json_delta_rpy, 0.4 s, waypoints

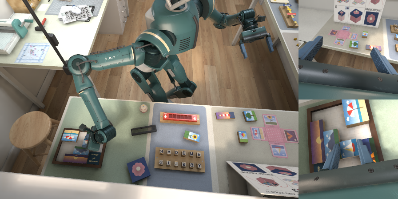R -38 -679 40, -59 -34 -73, -51 86 1, 38. L 446 131 254, 68 -65 -34, -73 -64 -22, 110. Base. Camera 389 -701 907, -31 40 -86, 81 58 -2

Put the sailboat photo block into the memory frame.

{"right": {"position": {"x": 0.0, "y": 0.0, "z": -2.5}, "grip": 0.28}, "base": {"forward": -0.1, "left": 0.0, "turn_left": 0.0}}
